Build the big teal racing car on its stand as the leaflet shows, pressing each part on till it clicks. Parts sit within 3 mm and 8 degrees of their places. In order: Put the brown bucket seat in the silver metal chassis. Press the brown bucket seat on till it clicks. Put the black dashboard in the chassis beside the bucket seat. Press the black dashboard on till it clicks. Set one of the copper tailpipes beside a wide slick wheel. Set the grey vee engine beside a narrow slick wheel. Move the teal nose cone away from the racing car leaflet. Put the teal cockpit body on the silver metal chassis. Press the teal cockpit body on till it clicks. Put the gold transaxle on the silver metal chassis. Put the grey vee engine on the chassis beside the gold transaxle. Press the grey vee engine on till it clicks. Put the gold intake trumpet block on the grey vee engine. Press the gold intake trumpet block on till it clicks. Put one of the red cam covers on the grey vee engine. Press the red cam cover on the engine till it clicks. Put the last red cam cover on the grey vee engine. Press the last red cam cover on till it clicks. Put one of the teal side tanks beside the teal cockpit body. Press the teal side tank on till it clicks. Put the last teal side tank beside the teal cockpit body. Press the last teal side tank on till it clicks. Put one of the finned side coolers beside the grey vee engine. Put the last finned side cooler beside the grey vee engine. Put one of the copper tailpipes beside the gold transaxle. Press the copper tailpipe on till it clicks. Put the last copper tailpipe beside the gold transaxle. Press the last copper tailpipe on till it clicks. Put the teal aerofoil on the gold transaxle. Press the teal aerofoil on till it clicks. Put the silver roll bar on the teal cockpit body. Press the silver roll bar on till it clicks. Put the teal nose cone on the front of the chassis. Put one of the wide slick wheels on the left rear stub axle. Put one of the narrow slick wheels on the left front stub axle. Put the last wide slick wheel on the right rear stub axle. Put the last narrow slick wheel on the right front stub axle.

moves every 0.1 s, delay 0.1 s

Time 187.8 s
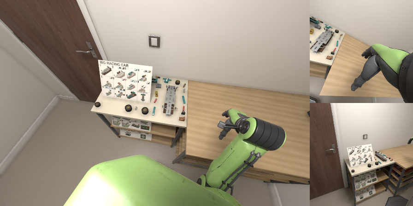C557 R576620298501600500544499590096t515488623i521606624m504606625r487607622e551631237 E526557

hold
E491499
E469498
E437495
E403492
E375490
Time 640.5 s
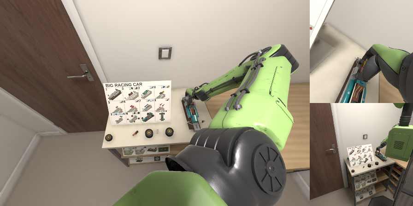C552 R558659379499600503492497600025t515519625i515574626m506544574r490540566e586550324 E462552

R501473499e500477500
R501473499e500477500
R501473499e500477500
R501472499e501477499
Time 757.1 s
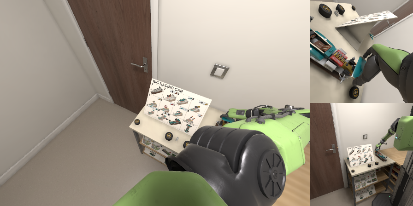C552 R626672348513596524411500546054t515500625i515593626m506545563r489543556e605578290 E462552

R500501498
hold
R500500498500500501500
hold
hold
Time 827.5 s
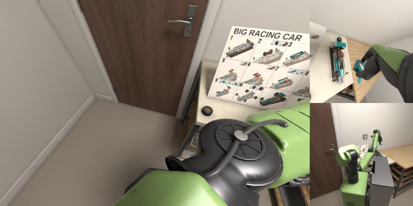C552 R685532309518592466589500546017t515525624i515569625m506545563r490542556e610535285 E462552

B470502438
B474502446
B479501457
R498499502 B485501470
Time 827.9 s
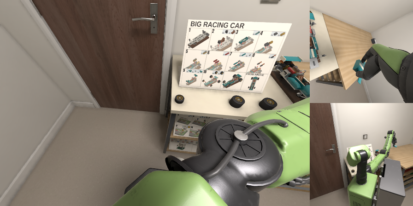C552 R685532309518592466589500546017t515525624i515569625m506545563r490542556e610535286 E462552

B491501481
hold
R498499502
hold
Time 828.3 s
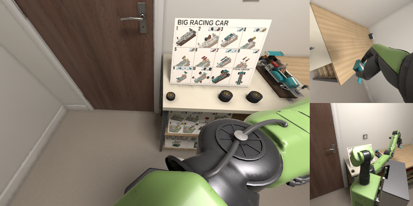C552 R685532309518592466589500546017t515525624i515569625m506545563r490542556e610535286 E462552

hold
hold
hold
hold
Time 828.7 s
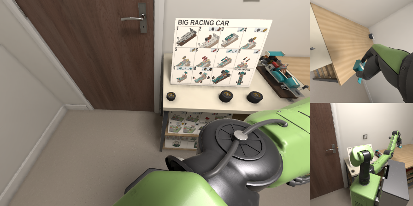C552 R685532309518592465589500546017t515525624i515569625m506545563r490542556e610535286 E462552

R499500502
R496502510500503501500
R491504520501506501500
R485508532501510502500
R481513539501512502500
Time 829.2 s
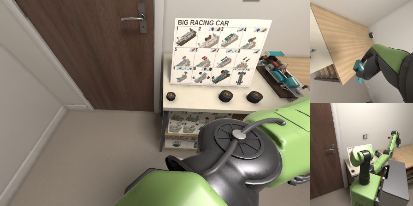C552 R682533315515593465591501541017t515525624i515569625m506545563r490542556e608534290 E462552

R479518542501514502500
R479522540501516501500
R479525536500517500500
R480527531500516499500
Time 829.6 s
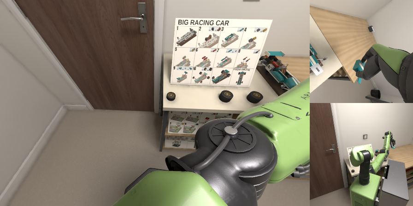C552 R673541332505593464598502520017t515525624i515569625m506545563r490542556e603535301 E462552

R483525524500514499500
R487522518499512498500
R490516512499509498500
R493511507500507499500
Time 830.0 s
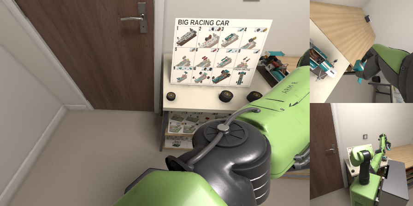C552 R667552341500593462600500501017t515525624i515569625m506545563r490542556e599537308 E462552

R496506503
R499502500500501500500
hold
R500499500
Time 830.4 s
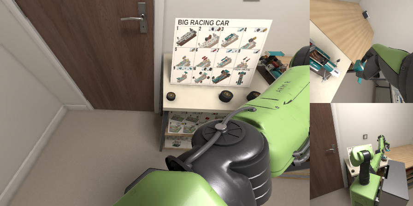C552 R666554343499593462600500496017t515525624i515569625m506545563r490542556e599538309 E462552

hold
hold
R499499500
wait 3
R498499500499501499500
R497498500
hold
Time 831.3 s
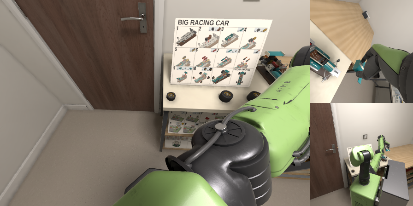C552 R665554343499592462600499496017t515525624i515569625m506545563r490542556e599538309 E462552

hold
hold
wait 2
R500503500e500503500
R500509500e500509500
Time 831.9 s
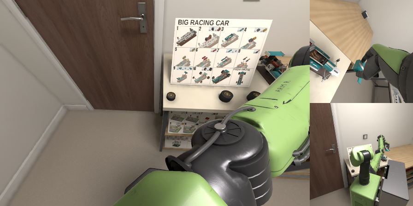C552 R665553343499592462600499495017t515525624i515569625m506545563r490542556e599538309 E462552

R499516500e500517500
R499522500e500522500
R499527499e500524501
R500529499e499524501
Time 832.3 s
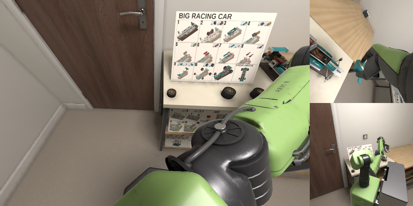C552 R665554343499592461600499495017t515525624i515569625m506545563r490542556e599538309 E462552

R500526499e500524501
R499524499e500523500
R498524499e500523500
R499523499e500523500
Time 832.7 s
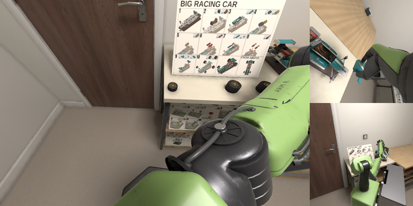C552 R665555343499592461600499495017t515525624i515569625m506545563r490542556e599538309 E462552

R499523499e500523500
R499522499e500523500
R499523499e500523500
R499524499e500523500
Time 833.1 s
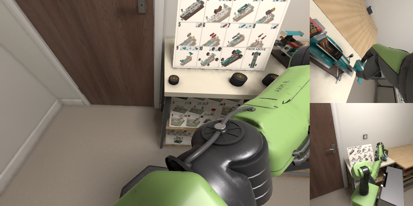C552 R665555343499592461600499495017t515525624i515569625m506545563r490542556e599538309 E462552

R499523499e500523500
R499518499e501522499
R499511499e501515499
hold
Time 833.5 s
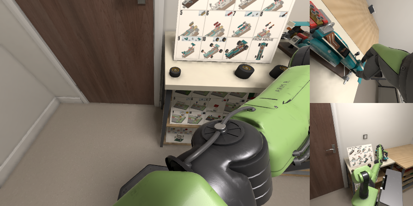C552 R665553343499592462600499495017t515525624i515569625m506545563r490542556e599538309 E462552

hold
hold
hold
hold
R500501501
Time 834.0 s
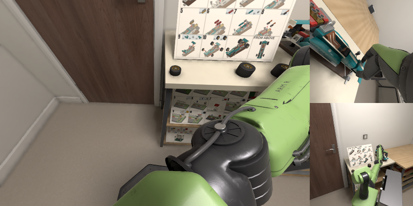C552 R665553343499592462600499495017t515525624i515569625m506545563r490542556e599538309 E462552

hold
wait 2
R500500500
R500502500
R500505500e500505500
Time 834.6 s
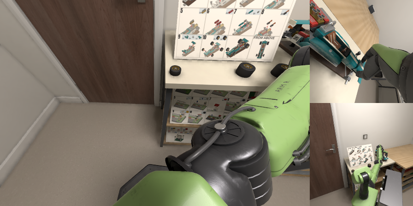C552 R665554343500592462600499496017t515525624i515569625m506545563r490542556e599538309 E462552

R500505500e500507500
hold
hold
hold
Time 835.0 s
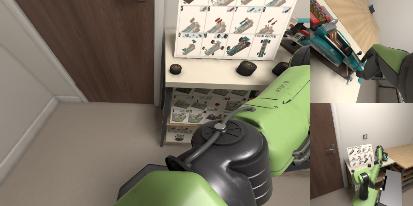C552 R665554343500592462600499496017t515525624i516569625m506545563r490542556e599538309 E462552

hold
R500501500
R500502500
R500503500e500504500
R500504500e500505500
R500505500e500506500
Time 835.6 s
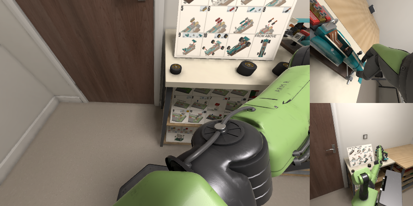C552 R665553343500592462600498496017t515526624i515570625m506545563r490542556e599538309 E462552

R501507500e500505500
R501509500t505538484r500501500e500506501
R501501500500500500500t505539483i507457480e500500500 B500500500
Re500498500
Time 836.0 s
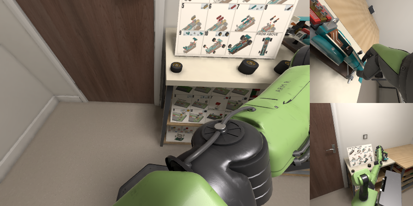C552 R665552343501593462600497496016t515527623i515572625m506545563r490543556e599538309 E462552

hold
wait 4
R501503500
hold
R501505500
